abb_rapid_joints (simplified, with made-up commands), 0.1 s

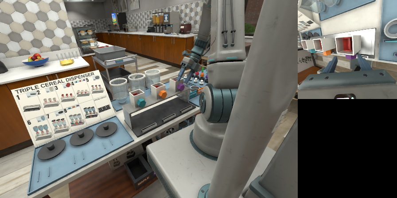R joints 34 21 -4 116 30 63 -61, 417 -154 190, 5 50 -86, 9 -86 -50, 64. Torso joints 527. Base. Camera -144 337 502, 78 -37 -50, -46 -88 -7
MoveAbsJ [34.2,21.4,-3.9,116.5,30.1,63.1,-61.1], v10, fine, tool0;
g_MoveTo 63.9;
Set_torso [527.1];
Set_base [0.0,0.0,0.0];

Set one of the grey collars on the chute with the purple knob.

MoveAbsJ [33.6,21.3,-4.3,112.3,28.7,64.8,-59.0], v200, fine, tool0;
